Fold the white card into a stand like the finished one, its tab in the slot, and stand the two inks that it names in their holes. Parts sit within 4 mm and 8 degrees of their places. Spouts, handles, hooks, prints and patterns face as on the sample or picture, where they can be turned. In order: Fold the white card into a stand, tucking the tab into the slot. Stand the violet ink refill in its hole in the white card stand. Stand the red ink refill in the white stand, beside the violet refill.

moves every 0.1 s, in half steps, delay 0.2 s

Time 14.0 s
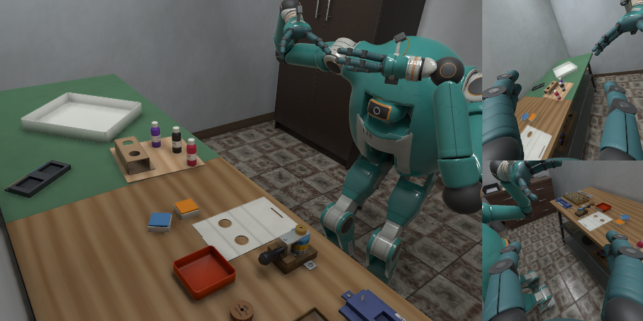C531 R555581555514539409401506488126t500425646i512574647m488574647e555611661 L574572499411507545543543580126t500575645i512426647m488426647e643634441

hold
B501501499
B502504495
B505508489
B507512483
B510516478
B512520474
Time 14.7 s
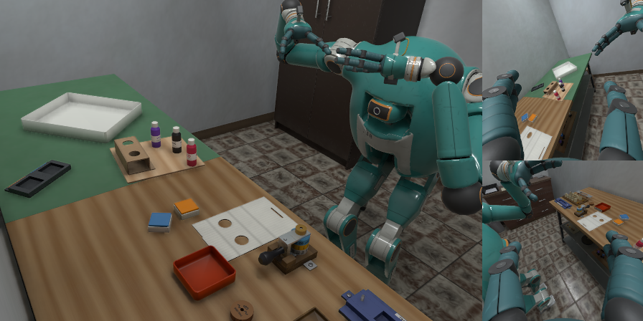C531 R555581555512539409401506490126t500425646i512574647m488574647e559611661 L574572498412507547545543578126t500575645i512426647m488426647e640634437

B514523469
B516526465
B518529461
B520531457
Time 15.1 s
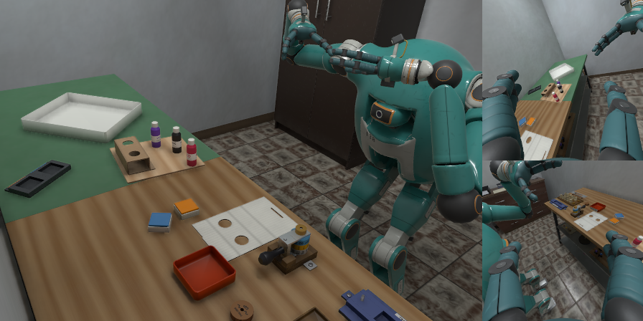C531 R558581552503539408400506500126t500425646i512574647m488574647e571611657 L571572493417507555552543574126t500575645i512426647m488426647e631634427

B521533454
B522535452
B523536451
B524537450
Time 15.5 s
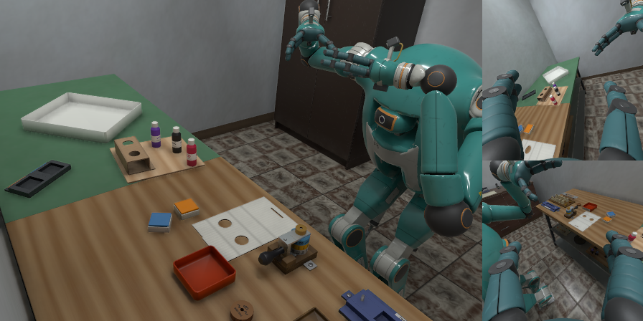C531 R560581548490539409401506513126t500425646i512574647m488574647e588611650 L565572488425507566562543566126t500575645i512426647m488426647e616634414

B524537449
B524537449
B523536449
B523536450
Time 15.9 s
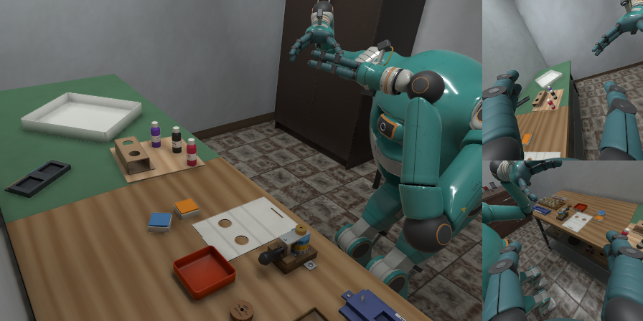C531 R563581543476539411404506528126t500425646i512574647m488574647e605611640 L558572483436507577571543556126t500575645i512426647m488426647e598634402

B522535452
B521533455
B520531457
B518529460
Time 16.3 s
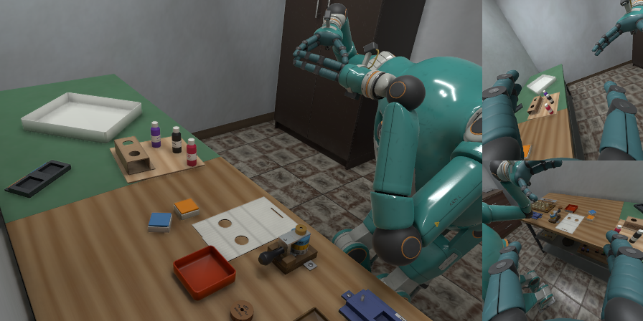C531 R564581538465539415409506541126t500425646i512574647m488574647e621611627 L552572479447507584578543546126t500575645i512426647m488426647e579634394

B516526464
B514523469
B512520473
B510516478
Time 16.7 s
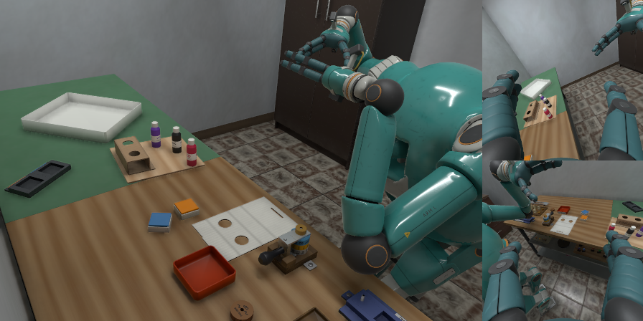C531 R565581534455540420414506551126t500425646i512574647m488574647e631611617 L546572477457507590583543537126t500575645i512426647m488426647e563634389

B508512483
B505509489
B503505494
hold
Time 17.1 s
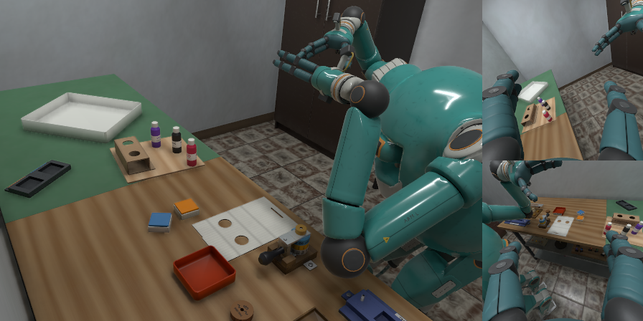C531 R565581532450540423417506556126t500425646i512574647m488574647e636611611 L543572476463507592585543531126t500575645i512426647m488426647e556634387

hold
hold
hold
hold
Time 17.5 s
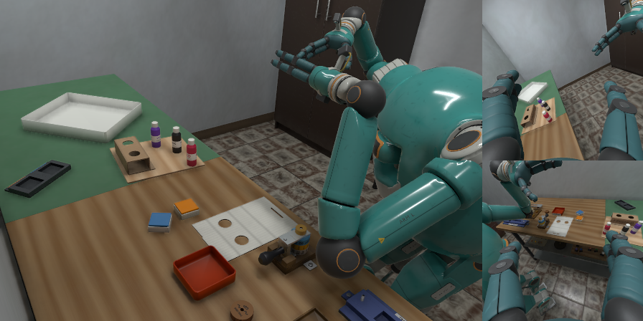C531 R565581532450539423418506557126t500425646i512574647m488574647e636611611 L542572476463507593585543531126t500575645i512426647m488426647e555634387

hold
hold
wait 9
Re491508500
Re470520500
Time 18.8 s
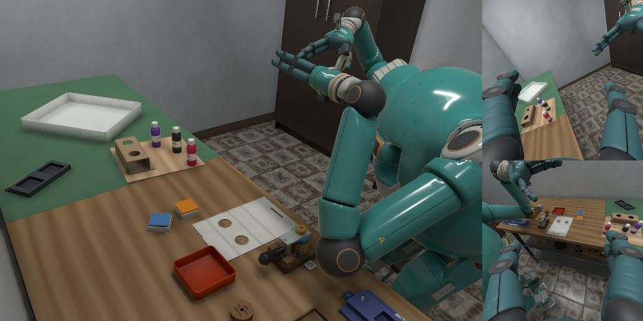C531 R565581532450539423418506557126t500425646i512574647m488574647e636611611 L542572476463507593585543531126t500575645i512426647m488426647e555634387

Re459530499
Re453530497
Re451528496
Re450528494
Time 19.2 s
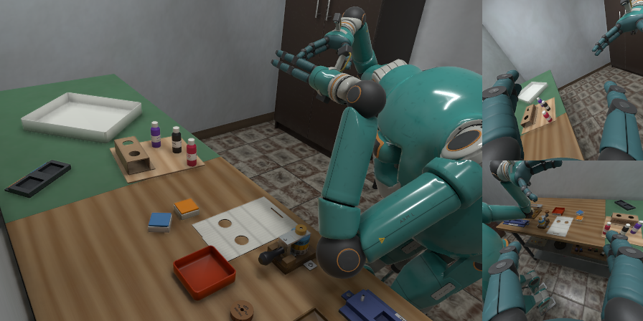C531 R565581532450539423418506557126t500425646i512574647m488574647e628617610 L542572476463507593585543531126t500575645i512426647m488426647e555634387

Re449526493
Re448524491
Re445524490
R496500500500498500500t500504500i500496500m500496500e447520489 L499502498499500498500t500496500i500504500m500504500
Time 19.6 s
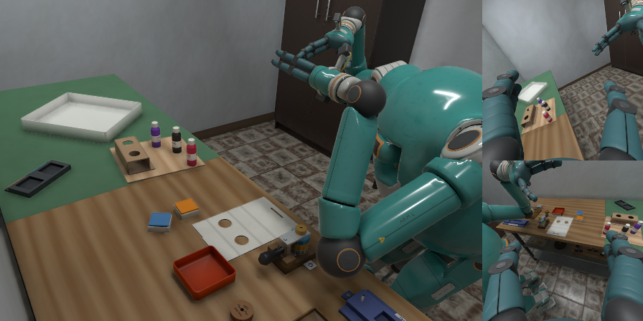C531 R565581532450539423418506557126t500425646i512574647m488574647e617623609 L542572476463507593585543531126t500575645i512426647m488426647e555634387

R476502501501490502500t500512500i500488500m500488500e460510492 L491510491492494493500t500488500i500512500m500512500
R452504502504482503500 L480520483482490487500t500488500i500512500m500512500
R430508505504474503500t500510499i500490499m500490499 L474526480477488482500t500490500i500511500m500511500
R417508505505468504500t500507499i500490499m500490499 L473530478476486481500t500493500i500511500m500511500
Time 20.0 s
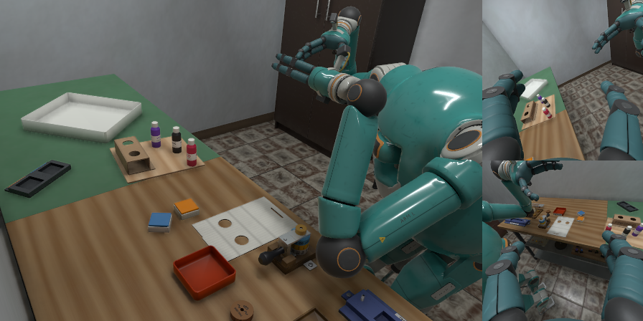C531 R560582532455540420414505551111t500435646i512563647m488563647e608625607 L540575474460515591586540531111t500565646i512437647m488437647e554631385

R412510505505466504500t500506500i500489500m500489500 L473530478476486479500t500495500i500511500m500511500
R411510503505466504500t500506500i500495500m500495500 L472530476476486479500t500495500i500511500m500511500
R410512499505466506500t500507500i500494500m500494500 L472530476476486481500t500494500i500511498m500511498
R410516495505466506500t500508500 L472532476476486481500t500492499i500511493m500511493
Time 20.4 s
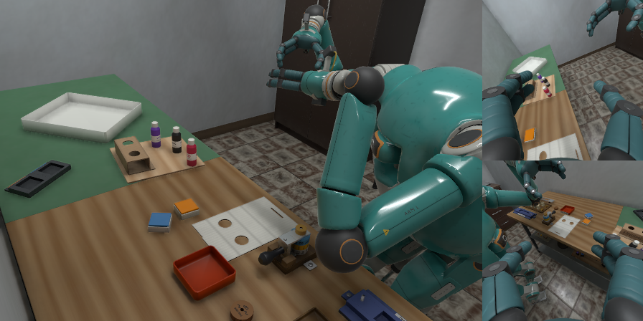C531 R542584533475542413404502528092t500443646i512552647m488552647e596619607 L534582469455537582588533533090t500557646i512450647m488450647e552622380

R410520488505466506500t500500501i500496500m500496500 L469534475474486480500t500491500i500512488m500512488
R410524479505466506500t500509501i500488500m500488500 L468536474474486480500t500491498i500512486m500512486
R412530474506466508500t500502500i500499500m500499500 L467538475476486481500t500491494i500511490m500511490
R415534465506468508500t500502499i500499500m500499500 L467540475476486481500t500491491i500503495m500503495e498468488
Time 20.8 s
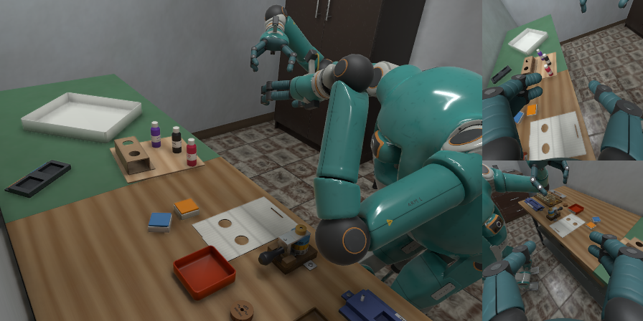C531 R523588531497545411400497502080t500449646i512546646m488546646e579611602 L528590464455557568589526537064t500547645i512466635m488466635e550615378

R420538454506470508500i500505500m500505500 L467540475476486481500t500490488i500503499m500503499e501458479
R427544441506474508500i500503500m500503500 L466540473476486481500t500489489i500502500m500502500e503452476
R435550430508478507500 L462544470476488481500t500492494i500501500m500501500e503458480
R445552425507480510500 L459548469476488479500t500499503i500504499m500504499e498468492
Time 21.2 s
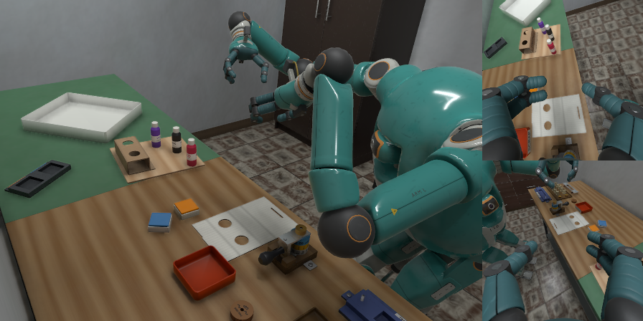C531 R506597522515549414403492479078t500451645i512547647m488547647e558610587 L521599458458575552588520542044t500533632i512472631m488472631e550607374

R460556419506486508500 L458552467476486479500t500506504i500501500m500501500e497468495
R474558415505494506500 L457552468476486481500t500500498e497470499
R484556412505498506500 L456556467475488482500t500497496e496470502
R492556410504498507500 L452562464475488482500e493474508
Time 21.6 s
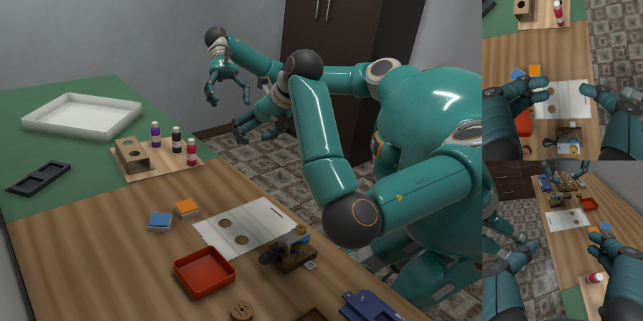C531 R496611502522555419406488467079t500451645i512547647m488547647e547612572 L510611450468590531587514548042t500532632i512473630m488473630e550600372

R498558409505502504500 L447568462476488481500t500498499e490490516
R505556410505504504500 L446570461476488481500t500498499
R514554409503508505500 L446574461477490482500
R521554410504510503500 L446576461478490484500t500499500
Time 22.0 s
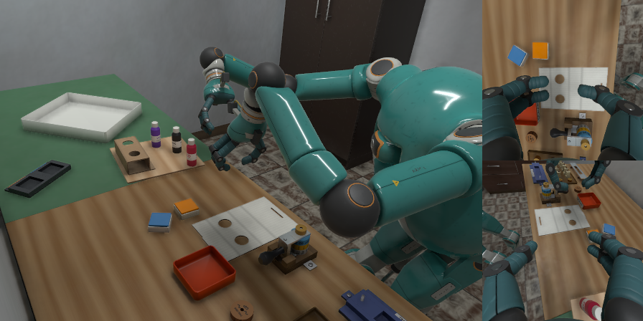C531 R496623482519558421407486467079t500451645i512547647m488547647e544618563 L499626442481597512584510553039t500529630i512473630m488473630e548597376

R524552411504510503500 L444576461479492486500
R522554412504510503500 L448576464481494485500
R519562418501510502500 L462570475493496481500
R513566430501508502500 L477562487505496479500
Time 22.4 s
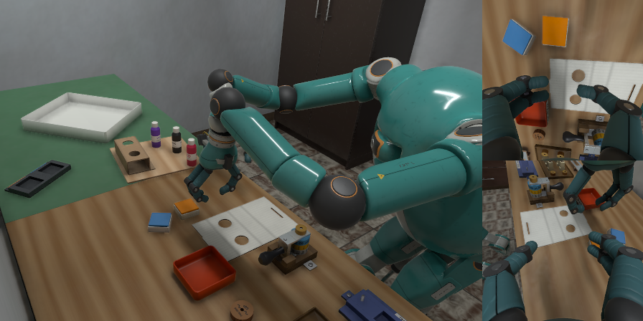C531 R500634465513561422405485473079t500451645i512547647m488547647e545626556 L489641435492600498583508556038t500529630i512473630m488473630e545600383

R506562454501504502500 L488556495513498477500
R500552478 L495546498514500479500
R498532492 L498526501510500488500
hold
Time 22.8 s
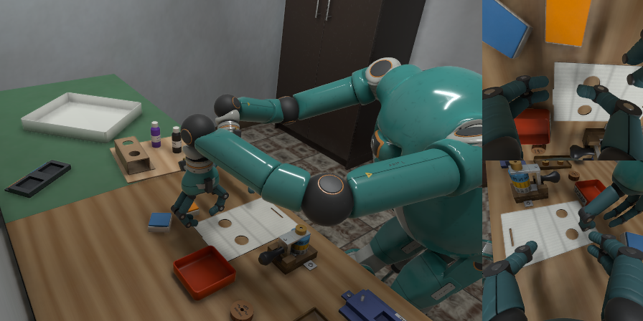C531 R501648454509561422404484476079t500451645i512547647m488547647e546632551 L486654433510599506582488556038t500528630i512473630m488473630e543604390

L500500500
hold
R499504503
R494524510500502500500
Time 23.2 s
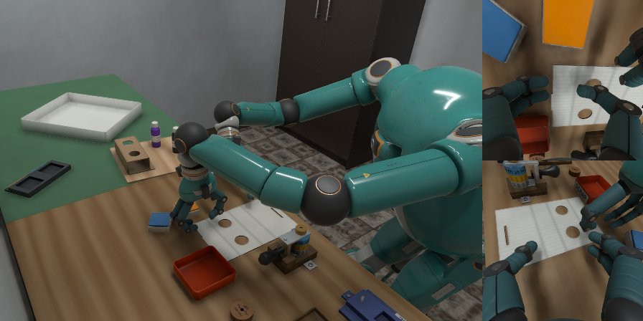C531 R501649454509561422404484476079t500451645i512547647m488547647e546633551 L486654433510599507582488556038t500528630i512473630m488473630e543605390

R489542517
R491542514500502500500
R496532505
R501526502
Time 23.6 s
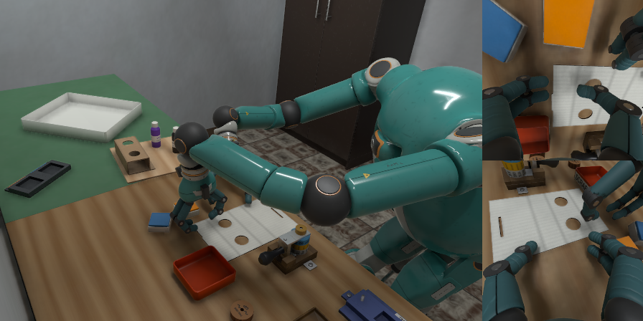C531 R499655457508561421404484477079t500451645i512547647m488547647e548635552 L486654433510599507582488556038t500528630i512473630m488473630e543605390

R501530502
hold
Rt500499501
hold
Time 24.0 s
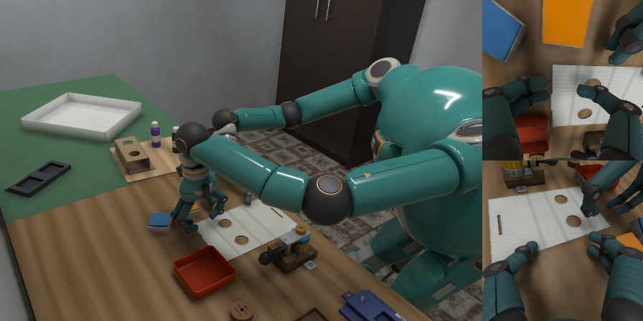C531 R500655457510560421403486478078t500452645i512547647m488547647e548635551 L486654433510599507582488556038t500528630i512473630m488473630e543605390

Rt500498501
L498502501
R500530500t500498501 L499512498
R500532500 L501522497499502498500
Rt500497501 L501524497
